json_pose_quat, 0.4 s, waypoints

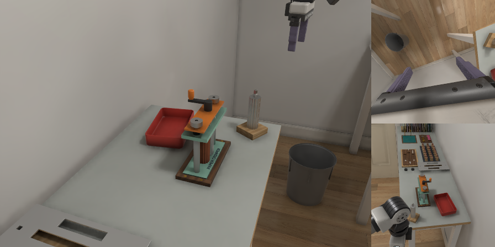R 630 -150 186, 0 0 -100, 0 100 0, 110. Base. Camera 426 855 451, 45 -74 -49, -86 -51 -2
{"arm": {"position": [0.630, -0.150, 0.186], "rotation": [0.001, 0.000, -1.000, -0.001], "gripper": 0.110}, "base": [0.000, 0.000, 0.000]}

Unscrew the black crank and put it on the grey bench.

{"arm": {"position": [0.629, -0.148, 0.186], "rotation": [0.001, 0.000, -1.000, 0.000]}, "base": [-0.010, 0.050, 0.000]}
